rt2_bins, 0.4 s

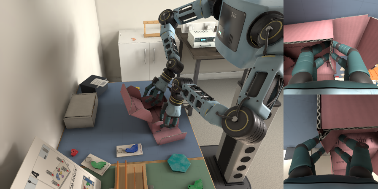R 433 -50 55, 62 22 -75, -26 96 7, 35, tips 18 -25 131, 19 27 131, -19 18 130, -19 -21 131. L 370 112 29, 28 3 -96, -11 99 0, 0, tips 18 6 129, 19 -7 128, -19 -7 128, -19 8 128. Base. Camera 507 770 690, -4 -81 -59, -100 6 -2

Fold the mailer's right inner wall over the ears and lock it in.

0 133 126 125 126 103 119 243 128 135 126 128 119 126 128 120 125 128 137 125 128 128 128 128 128 128 255 128 128 128 128 128 127 128 128 128 128 128 128 128 128 128
